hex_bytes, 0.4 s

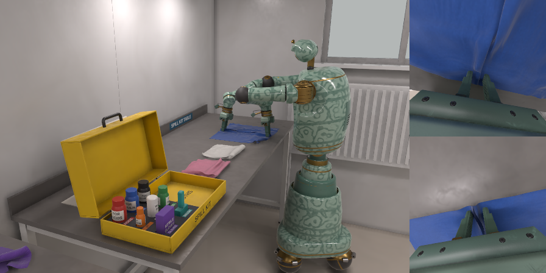R 124 652 2279, -15 99 6, 43 1 90, 24. L 398 652 2153, 11 99 -6, 42 0 91, 25. Base. Camera 667, 0 30 96, 100 1 0

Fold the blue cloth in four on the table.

8207FC8057F48007FCDC581C80B7FC7FC8007F2DD7800800800
